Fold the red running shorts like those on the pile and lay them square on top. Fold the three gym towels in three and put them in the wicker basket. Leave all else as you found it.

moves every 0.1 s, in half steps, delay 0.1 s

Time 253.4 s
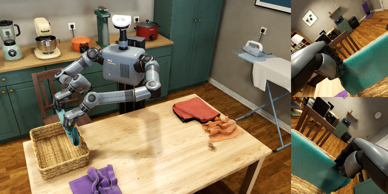C531 R374714572478597487416474452006t508529623i524549625m506553627r487549622e355703659 L400715526477597487584526548003t522469624i524448625m506450625r487452621e519671564

hold
R500506502e498502500 L500506500e500500500
R500518502e498514500 L500518500e500514500
R500532500e498530500 L500534498e500532500
R500546500e500542500 L500546498e500544500
R500556500e502548502 L500556498e500550500
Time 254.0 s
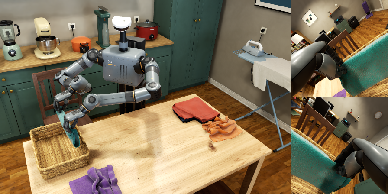C531 R374718572477597487416474452006t508529623i524549625m506553627r487549622e354706660 L400719527477597487584526548003t522469624i524448625m506450625r487452621e519674564

R500550500e502546502 L500550500e500548500
R500540502e500542500 L502540500e500542500
R500538502e500542500 L502536502e500540500
R500542502e500542500 L500540500e500540500
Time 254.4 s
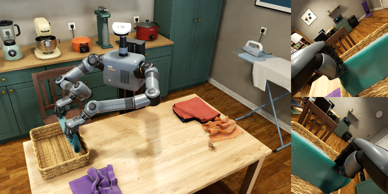C531 R374728572478597487416474452006t508529623i524549625m506553627r487549622e354716660 L400730526477597488584526548003t522469624i524448625m506450625r487452621e519684564

R500544500e500544500 L500542500e500542500
R500542500e500544498 L500542500e500542500
R500536500e500542496 L500536500e500540500
R502526502e500536496 L500526500e500532500
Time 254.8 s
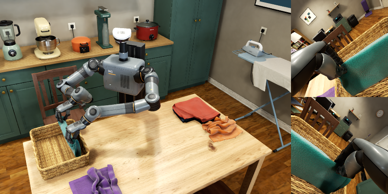C531 R374738572477597487416474452006t508529623i524549625m506553627r487549622e354725660 L400739526477597487584526548003t522469624i524448625m506450625r487452621e519694564

R502512502e500520496
hold
L502498500
hold
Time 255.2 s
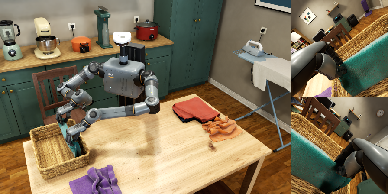C531 R374741572478597487416474452006t508529623i524549625m506553627r487549622e354730659 L400743526477597487584526548003t522469624i524448625m506450625r487452621e519698564

hold
hold
hold
hold
hold
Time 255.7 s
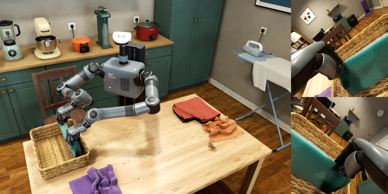C531 R374741572477597487416474452006t508529623i524549625m506553627r487549622e354730659 L400743526477597487584526548003t522469624i524448625m506450625r487452621e519698564

hold
hold
hold
hold
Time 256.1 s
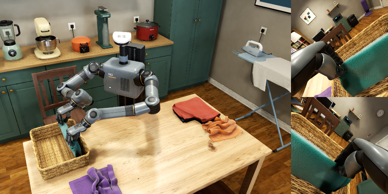C531 R374741572477597487416474452006t508529623i524549625m506553627r487549622e354730659 L400743526477597487584526548003t522469624i524448625m506450625r487452621e519698564

hold
R502504502 L500506500
R502512502502502498500 L502512500500502498500
R502518504502504496500 L502518500
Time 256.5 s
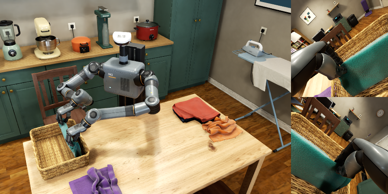C531 R374742572478597487416474452006t508529623i524549625m506553627r487549622e354730659 L400744527477597488584526548003t522469624i524448625m506450625r487452621e519698564

R502522504502504496500 L500522500500502498500
R500526502502502496500 L498528500500504496500
R494530499503502494500 L494528495
R484530495503504494500 L485528491500504498500
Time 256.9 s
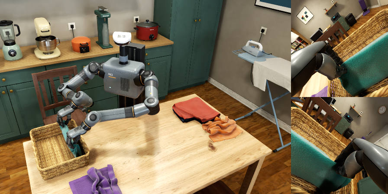C531 R374747572480597490415478453006t508528623i524549625m506553627r487549622e355732660 L400749526479597488585524547003t522469624i524448625m506450625r487452621e518700564

R479526492502504496500 L477526486
R475526490502502496500 L471522485502502498500
R473524487503502494500 L473522485502502496500m500511494
R471522487503502494500 L473520485500500496500
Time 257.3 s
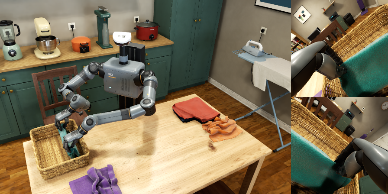C531 R370753570484598492413482454006t508528623i524549624m506553627r487549622e356733662 L395754524481598490586522545003t523469624i524448625m506450625r487452621e512702564

R471520487502500496500 L473520483500500496500
R471520487502500496500t512538485 L473520483
R471522487502500496500e493492505 L473520485500500498500
R473524489502500496500 L477524486
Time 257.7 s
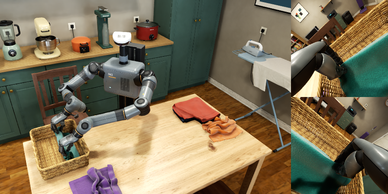C531 R365757567487599494412486454006t508528623i524549624m506552627r487549622e355733662 L389759521483598491587519545003t523469624i524448625m506450625r487452621e503702565

R473524489500500496500 L479524488500500498500
R477522490500500496500 L481524488500500498500
R483518492 L485518491500500498500
R486514495502502498500 L489514493
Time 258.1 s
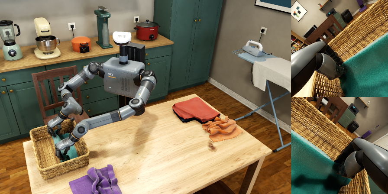C531 R360762565490599495412489454006t508528623i524549624m506552627r487549622e355733663 L384764519484598492587518546003t522469624i524448625m506450625r487452621e495704568

R490510497 L492508495
R494504499m500485492 L498504496
hold
hold
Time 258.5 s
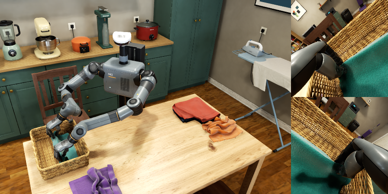C531 R358764564491599496412490454006t508528623i524549624m506552627r487549622e355733663 L383766518485598492587517546003t522469624i524448625m506450625r487452621e492705569

R498500502500500500500
L500500498
R490504497500500502500 L493504493
R481510492498500504500 L485510491
R481514492498500504500 L483512490500500502500
R486516497 L489514493
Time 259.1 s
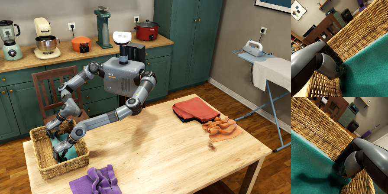C531 R357765563490599495412488454006t508528623i524549624m506552627r487549622e355733663 L381767517485598492587517546003t522469624i524448625m506450625r487452621e489706570

R492516499500500502500 L496516496498500502500
R498518502 L500518498
R502520504500500502500 L504520500
R504522504 L508522501
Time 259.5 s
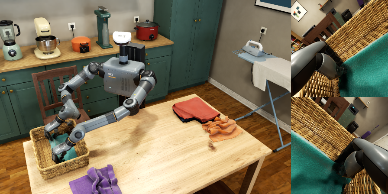C531 R355769562488599494412487454006t508528623i524549624m506552627r487549622e356733663 L379770516483598491587519546003t522469624i524448625m506450625r487452621e486708572

R504516504
L504506498
R500504502500500500500
hold
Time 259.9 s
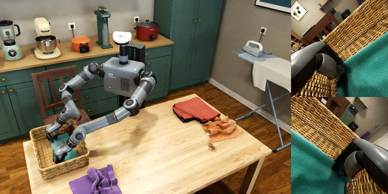C531 R356771563488599494412486454006t508528623i524549624m506552627r487549622e356734664 L380773516483598491587519546003t523469624i524448625m506450625r487452621e486709572

Rt512537486i498480490 Lt499466486i498523489
R498504502t511527492i499492496m500495495r500504500 Lt497477492i499511495m500501497r499492502
R496504502t509503499i501514501m500510498r499515501 L500502498t495500499i501488501m500486500r498480502
Rt508486501i503528501m500526498r497532501 Lt494518500i502477500m500476500r497471501
R496502500t507480501i502525500m500523499r498526500 L498500498t494522500i502474498m500474499r498479499
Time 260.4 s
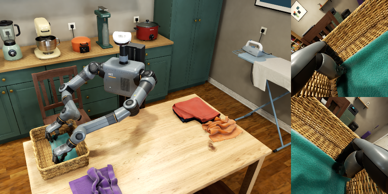C531 R356771563488599494412486454009t510530623i524554625m506557626r487555622e356734664 L380773516483598491587519546007t522468624i524444626m506444625r487444623e486710573

R496500498t504480500i502522498m500516499r499513498 L496498498t496521499i502479497r499490498
R496498496t503486498i501509498m500508499r499505498 L494498499t499508499i501490499r499493499
R494496495i500503499m500503499 L494498499t500501500i500498500m500498500
R494494495t500497499m500501500 L494496497
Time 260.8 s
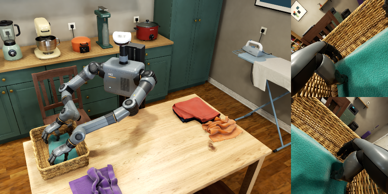C531 R355772562488599494412486454055t518510623i527582624m506580624r485579621e356734664 L379773516484598491587519546055t516490623i527418624m506419624r485423621e485709573

R492494497t498504501 L492496497t501498500
R494494497t498506501 L494496497
R496494498 L496494498
R498494498 L496492498
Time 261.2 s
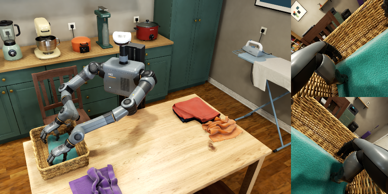C531 R353771562488599494412486454055t517510623i527581624m506581624r484581621e356734663 L378772515484598491587519546052t517488623i527419624m506419625r484419621e483709574

R498494500 L498494500
R498494500 L500494500
R500492500 L500492500
R500492500 L500490500
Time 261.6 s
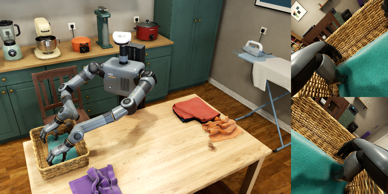C531 R353769561488599494412486454053t517512623i527581624m506581624r484581621e356733663 L378771515483598491587519546052t517487623i527419624m506419625r484419621e482708574

R500492500 L500490500
R500490500 L500490500
R500490500e494492499 L500490500e500488496
R500490500 L500490500
